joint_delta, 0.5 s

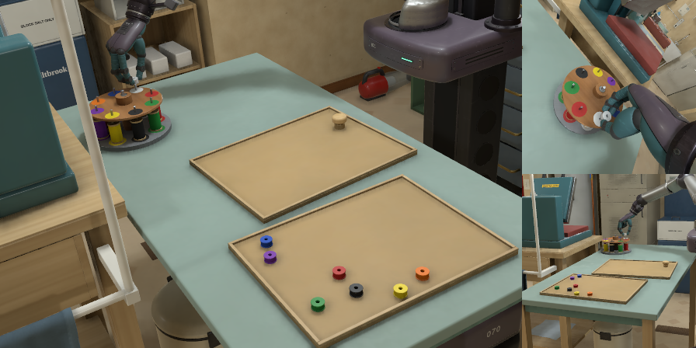R joints 60 68 42 53 -7 48 -63, 626 -372 896, 0 0 -100, 95 33 0, 15, tips 15 32 124, 24 62 125, 7 63 125, -10 43 56, -22 42 51. Torso joints 676. Base. Camera 1058 1156 1501, -38 -77 -51, -87 49 -10

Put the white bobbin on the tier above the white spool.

R501509499504499489494485t501507498i499496499m500496498r500500500l501499501 B500500500
